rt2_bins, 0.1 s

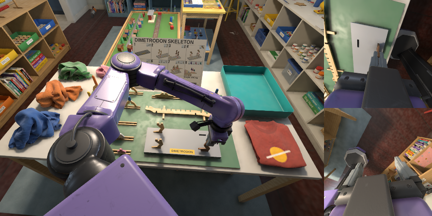R 416 -569 379, 0 0 -100, 0 -100 0, 94. L 440 137 114, 0 0 -100, -73 -69 0, 5. Base. Head 47 50. Camera 102 56 675, 43 47 -77, 74 -68 0

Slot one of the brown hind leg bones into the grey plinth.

0 128 128 128 128 128 128 0 128 128 125 128 128 128 254 128 128 128 128 128
